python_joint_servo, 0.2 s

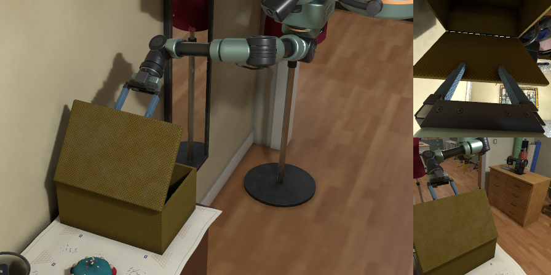R joints 1 109 100 97 -50 -88 -102, 555 -330 323, 85 0 -53, 0 100 1, 80. Torso joints 635. Camera 1985 470 1289, -79 -31 -53, -39 92 3
arm.servo_j([0.015, 1.906, 1.738, 1.700, -0.879, -1.538, -1.780])
arm.gripper.move(0.080)
torso.move(0.635)

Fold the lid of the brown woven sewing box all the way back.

arm.servo_j([0.016, 1.914, 1.702, 1.511, -0.949, -1.442, -1.609])
